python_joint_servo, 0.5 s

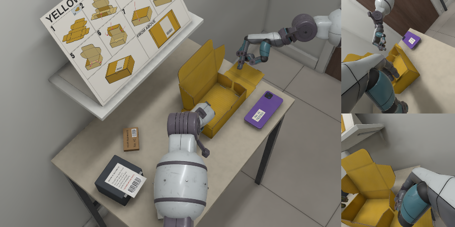R joints 109 65 -78 102 107 -29 39, 807 -209 88, -4 82 -58, 100 2 -3, 0, tips 32 56 103, 25 68 156, 8 55 99. L joints 114 49 -71 104 93 -61 -44, 782 115 101, 35 1 -94, -2 100 1, 75, tips 21 -11 153, 29 -106 155, 6 -106 154. Torso joints 282. Base. Camera 323 661 1338, 38 -37 -85, -75 -66 -5
right.servo_j([1.897, 1.143, -1.366, 1.775, 1.875, -0.507, 0.685])
right.gripper.move(0.000)
right.move_thumb(0.032, 0.056, 0.103)
right.move_index(0.025, 0.068, 0.156)
right.move_middle(0.008, 0.055, 0.099)
left.servo_j([1.993, 0.859, -1.236, 1.813, 1.623, -1.068, -0.774])
left.gripper.move(0.075)
left.move_thumb(0.021, -0.011, 0.153)
left.move_index(0.029, -0.106, 0.155)
left.move_middle(0.006, -0.106, 0.154)
torso.move(0.282)
base.move(0.000, 0.000, 0.000)

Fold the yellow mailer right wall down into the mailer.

right.servo_j([1.817, 1.173, -1.289, 1.710, 2.023, -0.556, 0.488])
right.move_thumb(0.030, 0.055, 0.099)
right.move_index(0.026, 0.059, 0.154)
right.move_middle(0.008, 0.054, 0.093)
left.servo_j([1.989, 0.836, -1.242, 1.816, 1.599, -1.062, -0.748])
left.move_thumb(0.021, -0.010, 0.153)
